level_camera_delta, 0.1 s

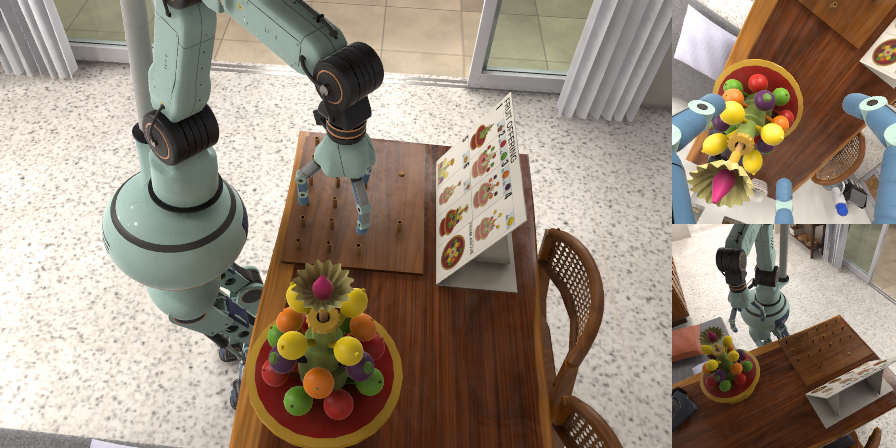R 17 768 688, -1 100 -2, 100 1 -6, 115, tips 0 -65 147, 57 32 146, -57 33 146. Base. Camera 1997, 0 77 64, 100 -1 0

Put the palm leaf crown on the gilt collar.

R506517562501500500501t500500500i501500500m500500499 B500500500
